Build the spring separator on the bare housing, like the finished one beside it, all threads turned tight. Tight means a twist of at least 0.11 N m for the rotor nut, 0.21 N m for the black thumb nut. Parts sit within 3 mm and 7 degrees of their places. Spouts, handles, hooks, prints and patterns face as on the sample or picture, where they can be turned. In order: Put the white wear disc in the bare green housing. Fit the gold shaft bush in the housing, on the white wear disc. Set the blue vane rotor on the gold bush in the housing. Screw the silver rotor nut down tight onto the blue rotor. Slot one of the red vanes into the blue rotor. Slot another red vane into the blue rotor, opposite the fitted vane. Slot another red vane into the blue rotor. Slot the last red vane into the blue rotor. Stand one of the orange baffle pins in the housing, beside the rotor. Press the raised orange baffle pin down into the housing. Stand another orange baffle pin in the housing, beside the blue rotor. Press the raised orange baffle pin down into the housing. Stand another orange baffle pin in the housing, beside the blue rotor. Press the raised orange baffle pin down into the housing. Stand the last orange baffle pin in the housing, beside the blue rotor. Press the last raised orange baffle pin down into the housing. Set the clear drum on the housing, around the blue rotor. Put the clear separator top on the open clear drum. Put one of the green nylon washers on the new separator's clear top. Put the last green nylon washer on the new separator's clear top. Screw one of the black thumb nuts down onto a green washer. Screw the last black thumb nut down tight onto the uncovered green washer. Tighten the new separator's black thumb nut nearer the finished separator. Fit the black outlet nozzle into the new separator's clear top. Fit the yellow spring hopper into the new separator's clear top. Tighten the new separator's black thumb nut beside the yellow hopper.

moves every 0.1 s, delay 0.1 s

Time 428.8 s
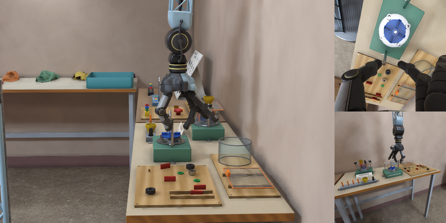C511 R513587633500600501588499548038t500467676i530623659m500529678r470625657e505402633

R517498433499468500500t500502500i500502498m500498500r500500499
R517510436499468500500t500503501i500502498r500501499
R515526444500472500500t500505500i500501499m500493499r500499500
R512542457500479500500t500515496i500497502m500477492r500494505
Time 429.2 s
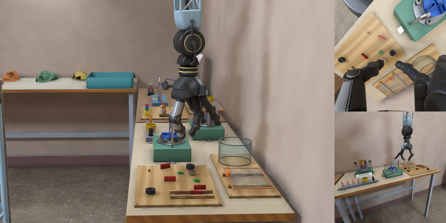C511 R519591606500600500558500582028t500472675i530622659m500523677r470624658e501407607

R507547474499488500500t500500501i500502498m500502500r500501499
R503540489i500505496m500512503
R501526499t500493502i500505496m500515505
R500512501i500504496
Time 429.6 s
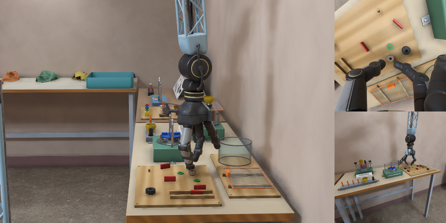C511 R521607599499600500549500587027t500473676i530623659m500524677r470624657e501423600

R500503501500500499500
hold
hold
hold
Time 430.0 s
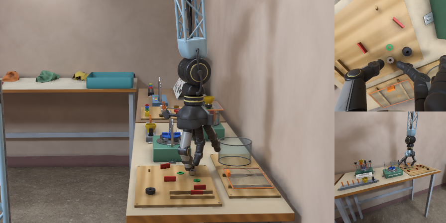C511 R521608599500600500548500587030t500472676i530624657m500525678r470624657e501424601

R499507500
R500514500500499500500
R500515500
R500511500
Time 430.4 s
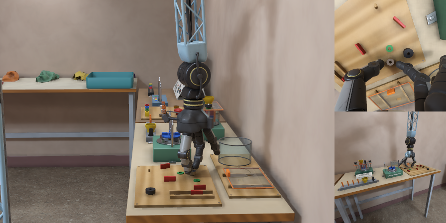C511 R521612599500600500548500588030t500472676i530624657m500525678r470624657e501428601

R499506500
hold
Rm500501500
hold
Rt500502500m500498500
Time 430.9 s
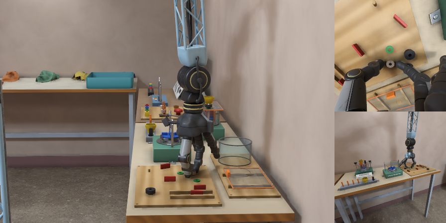C511 R521614599500600500548500588030t500472676i530624657m500525678r470624657e501430601

Rt500505500m500495500
hold
Rt500505500m500495500
Rt500502499i500499501m500496499r500499501
Rt500505498i500494505m500492497r500495504
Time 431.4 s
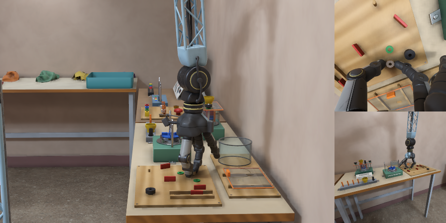C511 R521614599500600500548500588021t500476676i530624657m500521678r470624657e501430601

R500499501i500493506r500493506
R500492500i500492506r500492506
R500484500500498500500t500504499i500492506m500494498r500492506
R500473501500492500500i500492506r500492506
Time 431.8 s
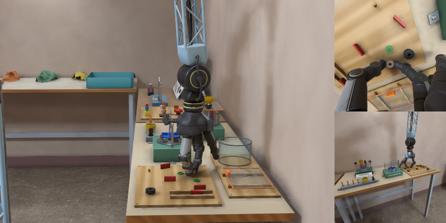C511 R521611599500600500547500588019t500477675i530615664m500520677r470615664e501427601

R498464504500485500500i500492505r500492505
R498452508500478500500i500492505r500492505
R496444516500472501500i500492505r500492505
R493443527500468501500i500493504
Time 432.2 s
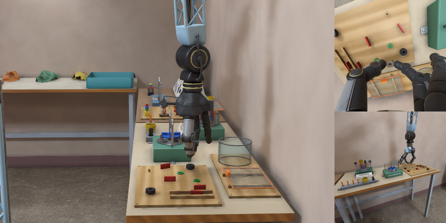C511 R520592603501600500519500598019t500477675i530605671m500520677r470606670e499408603

R489449539500467501500r500494503
R486461551500466501500
R484473559500466501500
R484486557500470501500
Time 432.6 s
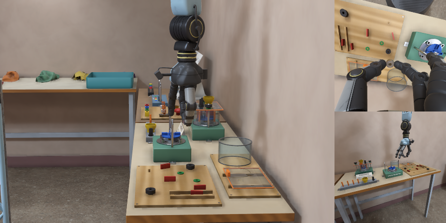C511 R515575622501600500471501596019t500477675i530601673m500520677r470600673e500390621

R485495553501473501500
R486501549501475500500e505500562
R486505548500475500500e504506565
R487509549500475500500e502509564
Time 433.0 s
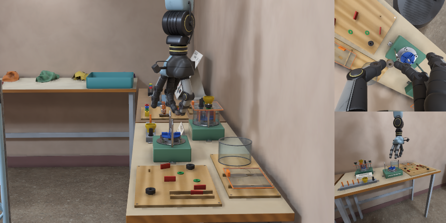C511 R509574643500600501437500578019t500477675i530601673m500520677r470600673e502389648

R488518545500474501500e502519561
R490528538500475500500e502530559
R494532526500480500500e502534548
R497528512500487500500e501531535
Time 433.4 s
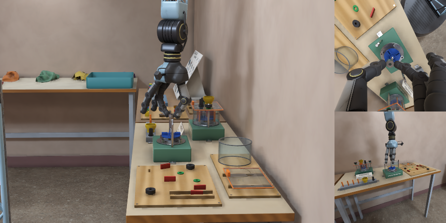C511 R505585659500600500415500552019t500477675i530601673m500520677r470600673e503400672

R499518504500493500500e501520519
Re500509508
R500501500e500502502
Re500500500
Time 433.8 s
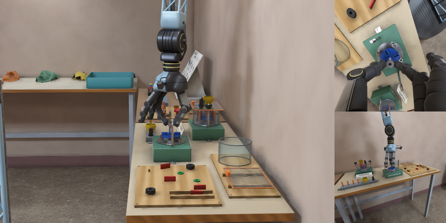C511 R505590660500600500412499547019t500477675i530601673m500520677r470600673e503405676

hold
hold
R501500500500500499500
R501502500
R501503501
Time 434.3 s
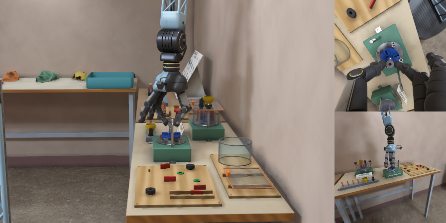C511 R505590660500600500412500547019t500477675i530601673m500520677r470600673e503406678

R501503500
R500504499
R499505499
R500506500
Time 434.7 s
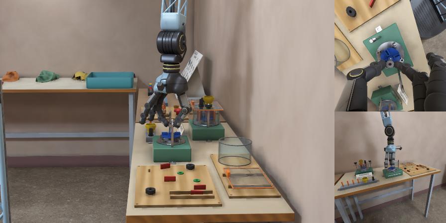C511 R505591660500600500412500547019t500477675i530601673m500520677r470600673e503407678

R500507500
R500506500
hold
hold
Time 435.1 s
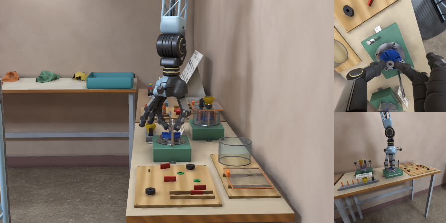C511 R505594660500600500412500547019t500478675i530601673m500520677r470600673e504410679

R500500500
Rt500504499m500493498
R500500500500505500500t500508498m500488496r500501500
R500500499500513500500t500511496i500498501m500482493r500500501
R500500499500528500500i500496502r500497502
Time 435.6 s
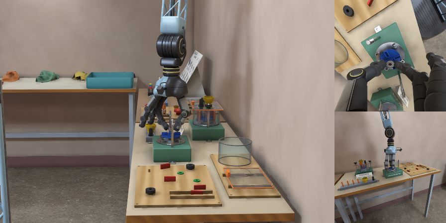C511 R505594660500600500414500551018t500478675i530601673m500519677r470601673e504409678

R500500499500543500500t500511496i500496502r500495502
R500500500500551500500i500496502
R500500499500553500500r500497501
R500500500500553500500
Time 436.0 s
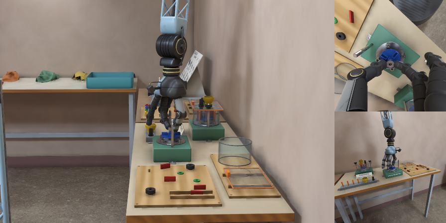C511 R505594660501600500459500591017t500478675i530596675m500519677r470597675e505408670

R500500499500554500500
R500500499500554500500
R500500500500553500500
R500500499500553500500
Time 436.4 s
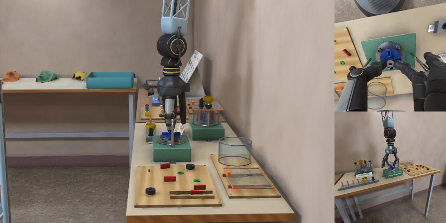C511 R505594660500600499535500594016t500479675i530598675m500518677r470595676e506408665

R501500499500553500500
R501500499500553500500
R500500499500553500500
R500500499500553499500
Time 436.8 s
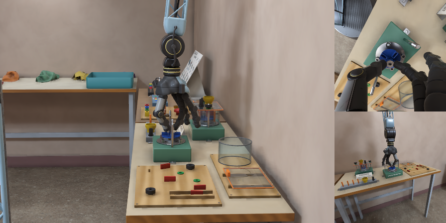C511 R506594660500600499591501542016t500479675i530596676m500518677r470595676e507408660

R501500499500553499500
R501500499500553500500e501501483
R501500499500553500500
R500500499500553499500
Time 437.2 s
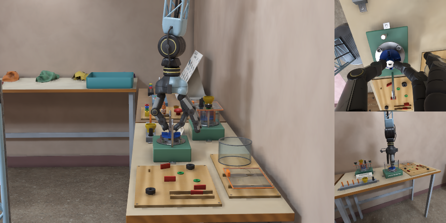C511 R505594660499600500594501466016t500478675i530596676m500518677r470595676e507408654

R500500499500553499500
R500500499500553500500
R500500499500553500500
R500500499500553499500
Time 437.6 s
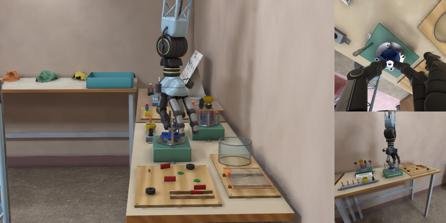C511 R505594660499600500544500410016t500478675i530596676m500517677r470595676e508409644

R500500499500552499500e499510449
R500500499500537500500
R500500499500517500500
Rt500512496i500499500m500486495
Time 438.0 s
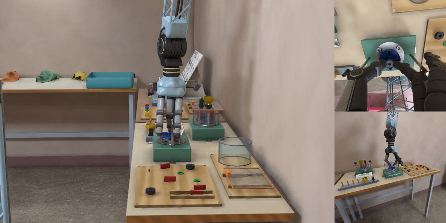C511 R505594660499600500483500401016t500478675i530596676m500517677r470595676e507412631

R501500499
Rt500511496m500487495
R501500499500498500500t500505498m500494498
R501500500500496499500t500499500i500501500m500501500
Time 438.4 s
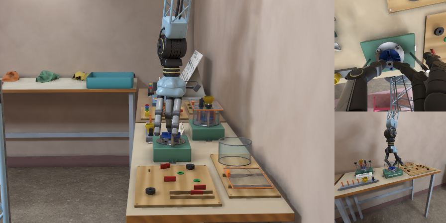C511 R505594660499600500482500402016t500478675i530594676m500517677r470595676e507412630

R501500500500489499500
R501500500500482500500
R501500501500469500500t500499500m500501500
R500499501499456500500t500499500m500502500
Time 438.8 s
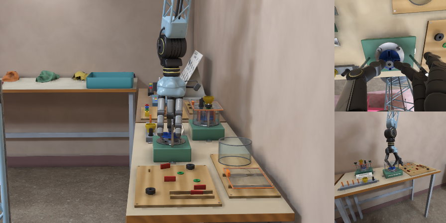C511 R506594660500600500500500400020t500476676i530596676m500519677r470595676e508411636

R500499500500447500500t500497500m500503500
R500499500500445501500
R501500500500445501500t500499500
R501500501500445500500i500514492m500502500r500514493
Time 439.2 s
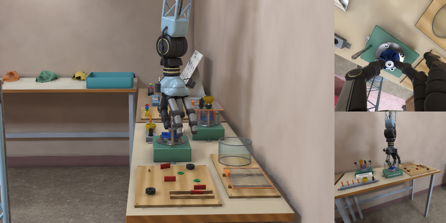C511 R506593660500600500569501427025t500473676i530596676m500522677r470595676e508408650

R500500500500445500500t500499500i500517491m500503500r500517491
R500499500500445500500i500516490r500516490
R500499500500446500500i500515489r500516489
R500500501500446500500i500512490m500501501r500512491
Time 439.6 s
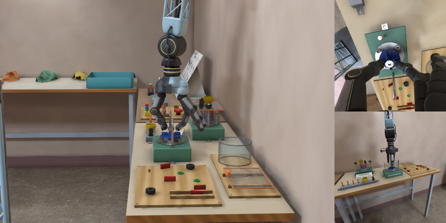C511 R506593660500600500600500499029t500472676i530613666m500525677r470612666e507408656

R500501501500446500500i500509493r500509493
R500500501500445500500i500505496r500503497
R499500501500445500500r500505496
R499500500500446500500
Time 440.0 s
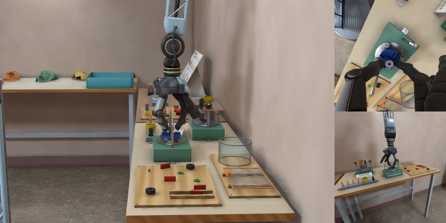C511 R506593660500600500570500571030t500472676i530624657m500525678r470622660e507408662

R499500500500446500500r500502498
R500500500500446500500e498500513
R500500500499446500500
R499500500500446500500e497501516
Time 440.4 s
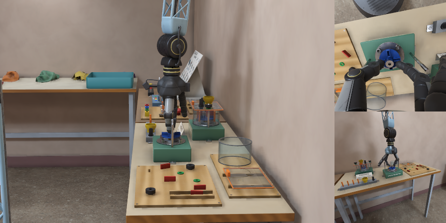C511 R506594660500600500498500600030t500472676i530624657m500525678r470624657e506408667

R499500500500445500500e497501516
R499500499500445500500
R499500500500446500500
R499500500500446500500
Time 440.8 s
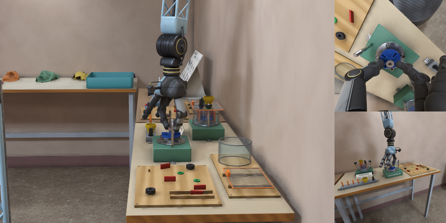C511 R505594660500600500427500568030t500472676i530624657m500525678r470624657e505409675

R500500499500446500500e491506537
R500500499500446500500e488509544
R500501499500446500500e485514550
R500501499500446499500e482518553
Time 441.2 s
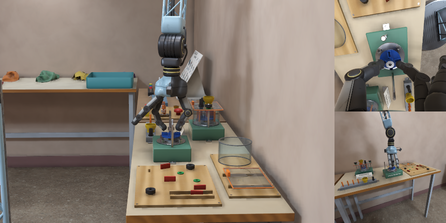C511 R505594660499600501400500496030t500472676i530624657m500525678r470624657e500413691

R501501500500454499500
R501501500499465499500
R501501500499479500500
R500501500500492500500
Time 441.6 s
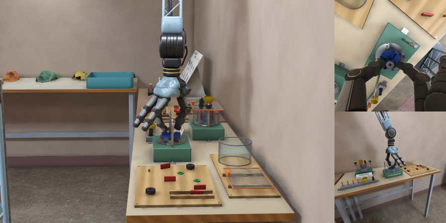C511 R505594660500600500421500439030t500472676i530624657m500525678r470624657e494419706

hold
hold
R499500501m500499500
R498500501500501500500t500504500m500495500
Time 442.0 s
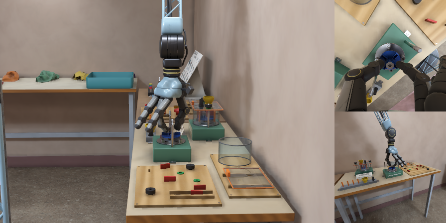C511 R505594659500600500423500437030t500472676i530624657m500525678r470624657e494419706

R499500501500502500500t500505500m500494500
R499500500500503500500m500494500
R500500500500505500500t500505500
R500500500500508500500t500502499m500496498
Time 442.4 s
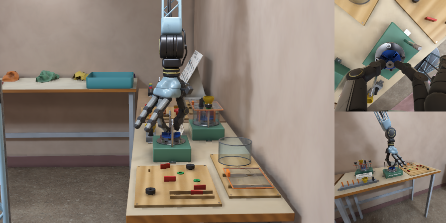C511 R505595660500600500421500439020t500476676i530624657m500520678r470624657e495419706

R500500500500516500500t500506498i500495504m500489496r500495504
R499500499500525500500t500510496i500493506m500483493r500493506
R500500500500539500500t500511496i500492506m500482493r500492506e515486463
R500500500500550500500t500512496i500492506m500482493r500492506
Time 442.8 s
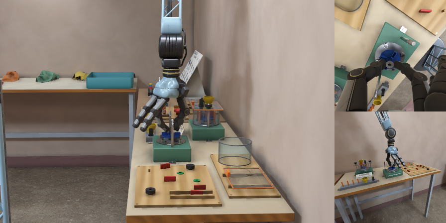C511 R505595660500600500407500464016t500478675i530619661m500517677r470619662e498415697

R500499500500556500500i500492506r500492506
R500499501500557500500i500492505r500492505
R500500501500557500500i500492505r500492505
R500500501500557500500i500492505r500492505
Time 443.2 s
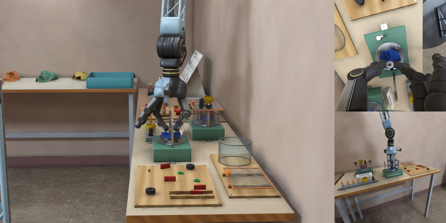C511 R505595660500600500409501542016t500478675i530609668m500517678r470609669e504410680

R500499500501557500500i500492505r500492505
R500499500501557500500i500492504r500492505
R501499500500556500500i500493504m500483493r500494503
R501499500500556500500i500494503
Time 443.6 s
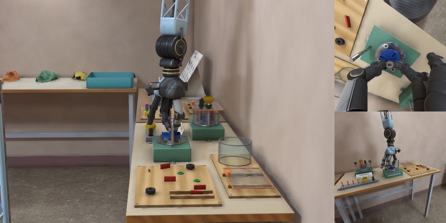C511 R505594660500600500470500595016t500478676i530599674m500517678r470601674e506409669

R501499500500556500500
R500499500500557500500t500511496m500484494r500497501
R500499500500557500500
R501500500500557500500t500511496m500485494
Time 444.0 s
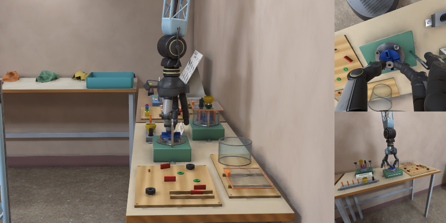C511 R505594660500600499550500587016t500478676i530596676m500517678r470596676e507409663

R501499500500556500500t500510496m500486494
R500499500500556499500m500487495
R500499500500556499500
R500499499500557499500
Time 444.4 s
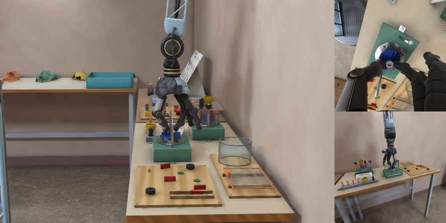C511 R506594660500600499597500522016t500478675i530595676m500517678r470595676e507409658

R500499499500557500500e502500478
R500499500500556500500e501500478
R500499500501559500500
R500499500500559499500
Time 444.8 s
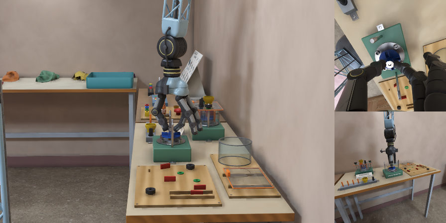C511 R506595660500600499583500444016t500478675i530595676m500517678r470595676e508409649

R500499500500556499500e501502471
R499499500500556500500m500485494
R499499500500557500500
R499499500500557499500t500511496m500484493
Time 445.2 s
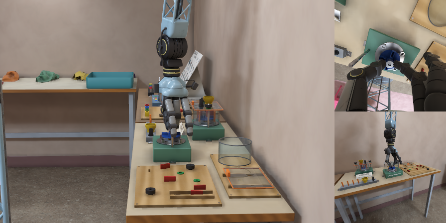C511 R506594660499600500515500401016t500478675i530595676m500517678r470596676e508411637

R499499501500556499500
R499499501500556499500e491521438
R498500502500555499500
R499499501500553499500t500512496m500483493
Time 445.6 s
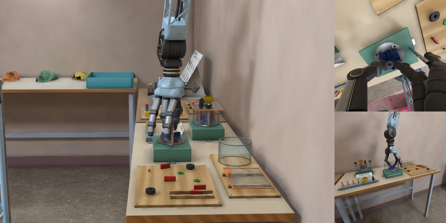C511 R505594660500600499438499422016t500478675i530596676m500517678r470595676e504419612

R499499501501551499500
R499499502501550499500
R499499502500538500500
R499499501500519500500
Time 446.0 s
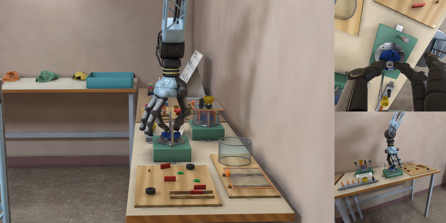C511 R505594660500600500401500484016t500478676i530595676m500517678r470595676e500428597

Rt500511496m500485494
Rt500510496
R499499501m500486494
Rt500505498m500493497
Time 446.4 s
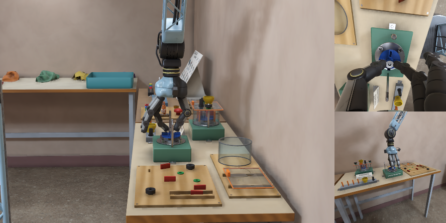C511 R505594660500600500400500493016t500478676i530595676m500517678r470595676e499428596

R500499501500497500500t500501500m500499500
R501499500500491500500t500499500m500501500
R501499500500484500500
R500499499500474500500t500499500m500500499
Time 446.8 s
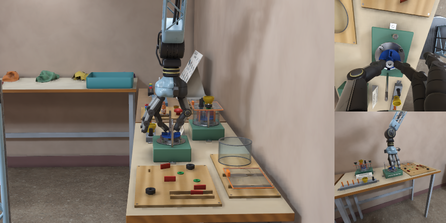C511 R505594660500600500401500485019t500477676i530595676m500519678r470595676e500427599

R500499499500462500500t500499500m500500499e508483524
R500499499500453500500t500495500i500502499m500504500r500502499
R501499499500449501500t500494500i500515492m500507500r500515492
R501499500500448501500i500517491m500506500r500520489
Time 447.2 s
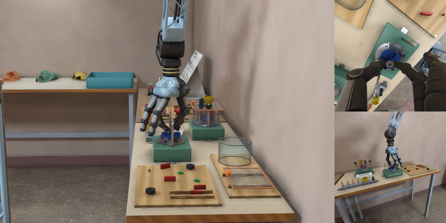C511 R505594660500600500425500434025t500474676i530596676m500522678r470596675e504419612

R501499500500447500500t500499500i500516490m500503500r500519488
R500500499500445500500t500501500i500514490r500515489
R501500499500444501500i500511491r500510492
R501500500500443501500i500509493r500506495
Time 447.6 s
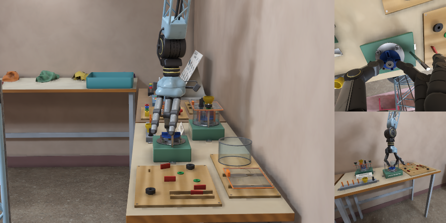C511 R506594660500600500493500400031t500471676i530618663m500526678r470620661e507412633

R501499501500443500500r500503497
R500500500500444500500i500505496
R500500500500444500500i500504496
R501500501499444500500i500502498
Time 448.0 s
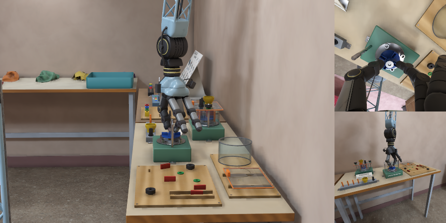C511 R506594660500600501569500428031t500472676i530623658m500526678r470624657e508409648

R500499501499444500500
R500499500500444500500
R499500500500444501500
R500501500500444500500
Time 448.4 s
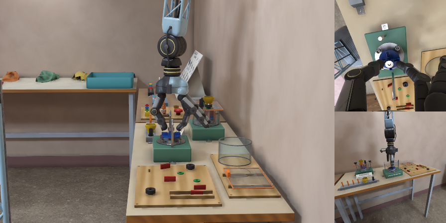C511 R506594660500600500600500502031t500472676i530625657m500526678r470624657e507408656

R500500502500444500500
R499500501500444500500
R499500501500444500500
R499500500500444500500
